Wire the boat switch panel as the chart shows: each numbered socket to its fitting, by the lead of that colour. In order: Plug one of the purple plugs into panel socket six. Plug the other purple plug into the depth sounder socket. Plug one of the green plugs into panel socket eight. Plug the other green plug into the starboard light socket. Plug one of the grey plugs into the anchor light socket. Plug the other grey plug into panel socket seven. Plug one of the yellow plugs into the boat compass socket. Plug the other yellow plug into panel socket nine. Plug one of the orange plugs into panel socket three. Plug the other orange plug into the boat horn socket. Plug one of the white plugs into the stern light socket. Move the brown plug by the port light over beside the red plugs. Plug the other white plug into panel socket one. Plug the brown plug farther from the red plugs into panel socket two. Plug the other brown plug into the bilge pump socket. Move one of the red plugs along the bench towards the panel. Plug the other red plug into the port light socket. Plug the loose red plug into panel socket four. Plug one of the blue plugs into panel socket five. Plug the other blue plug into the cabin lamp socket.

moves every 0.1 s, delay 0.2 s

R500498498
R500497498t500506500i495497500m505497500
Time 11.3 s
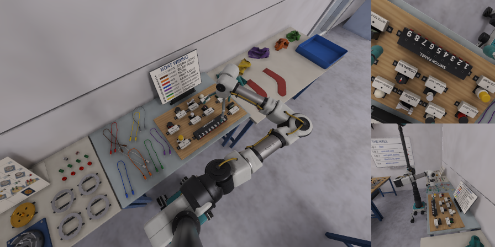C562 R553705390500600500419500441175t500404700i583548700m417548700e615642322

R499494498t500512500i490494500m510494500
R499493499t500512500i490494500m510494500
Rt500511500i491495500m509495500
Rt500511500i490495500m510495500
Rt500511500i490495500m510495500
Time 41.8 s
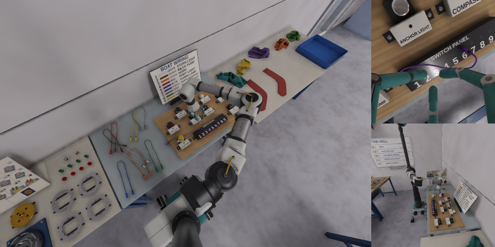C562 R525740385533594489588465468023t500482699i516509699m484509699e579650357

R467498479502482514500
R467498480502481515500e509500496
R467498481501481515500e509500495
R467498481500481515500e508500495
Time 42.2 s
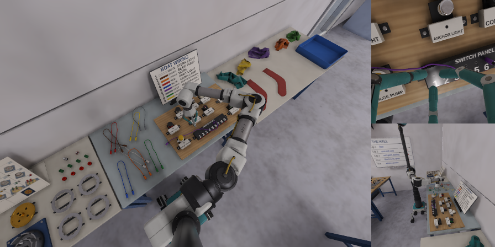C562 R513740379519598498597481487023t500482699i516509699m484509699e582651356

R467498481499482515500
R467498481498482515500
R467499482497482514500
R467500482497481514500
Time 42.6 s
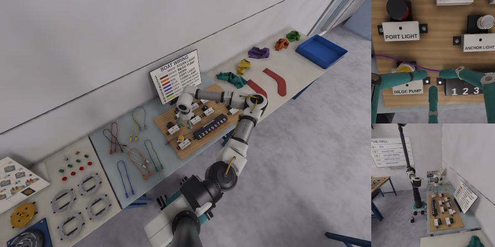C562 R500740373502600501600498509023t500482699i516509699m484509699e584651355

R467502482496481514500
R467504483496481514500
R468507483495481514500
R469511485494482514500
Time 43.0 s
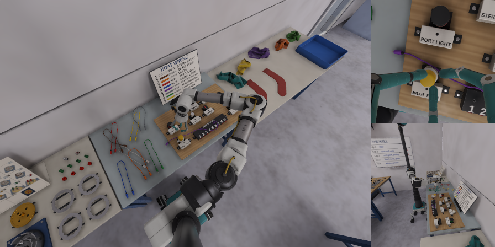C562 R490740368488599496595512528023t500482699i516509699m484509699e584652355

R472518486493482513500
R475524488493482513500e492513504
R481530491492481512500
R487533495492482512500
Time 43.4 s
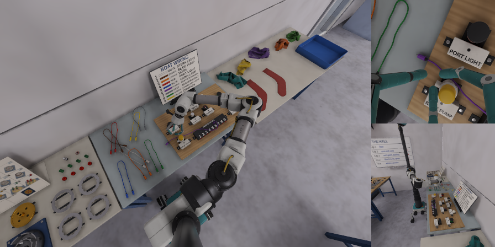C562 R477745362474595484582531548023t500482699i516509699m484509699e581656356

R494533498493486509500
R497529499496490507500
R499518499498495504500
hold
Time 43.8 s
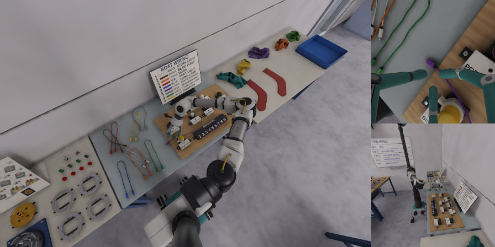C562 R473756359467589469567545560023t500482699i516509699m484509699e578661358

R500501498
hold
hold
Rt500498500i496497500m505497500
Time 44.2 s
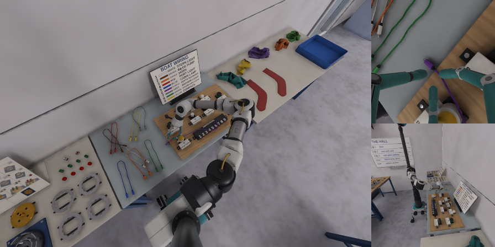C562 R472759359466588467564547561023t500482699i516509699m484509699e577664358

hold
hold
Rm501499500
hold
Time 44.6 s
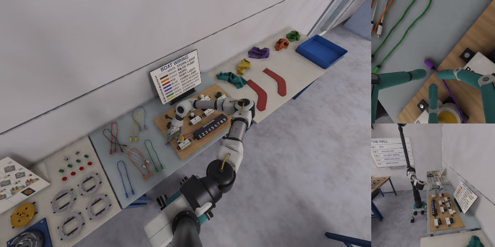C562 R472759359466588467564547561019t500480699i512507699m488507699e577664358

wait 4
R494506493500501500500
R488514487500502500500
R485522483501503499500
R485524484
R489523488
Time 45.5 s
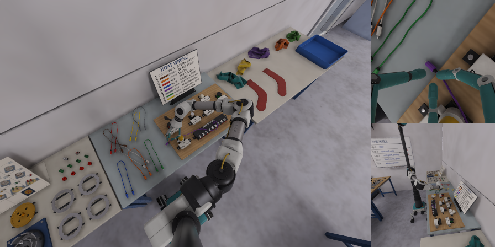C562 R470762357466588468564547560018t500480699i512506699m489506699e575665358

R494520493500501500500
R498512497
hold
hold
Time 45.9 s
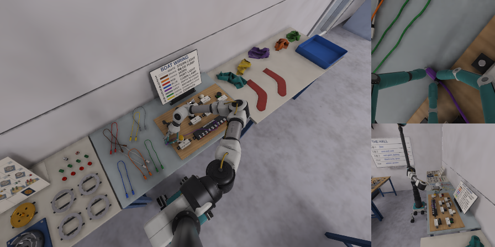C562 R467770354466589469566546559018t500480699i512506699m489506699e571668360

Rm499502501
Rm499503501
Rm499504502
Rm498505502
Rt500507500i494497500m503502501
Rm509499501
hold
